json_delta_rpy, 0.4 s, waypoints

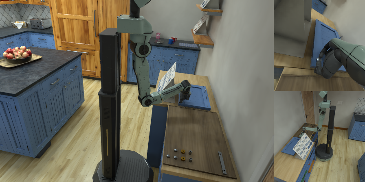R 465 295 35, -6 2 -100, 43 90 -1, 8, tips 23 37 128, 24 74 131, 8 54 76, -13 51 67. Base. Camera 179 -1194 912, -8 87 -48, 99 12 6

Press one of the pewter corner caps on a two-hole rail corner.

{"arm": {"position": {"x": 5.3, "y": -45.1, "z": 43.9}, "rotation": {"roll": 0.2, "pitch": -0.2, "yaw": -0.5}, "grip": 0.15, "thumb": {"thumb_x": -0.1, "thumb_y": -6.8, "thumb_z": 0.0}, "index": {"index_x": -0.9, "index_y": 8.2, "index_z": -0.8}, "middle": {"middle_x": 0.0, "middle_y": -2.0, "middle_z": 8.0}, "ring": {"ring_x": 0.0, "ring_y": -1.0, "ring_z": 6.0}}}
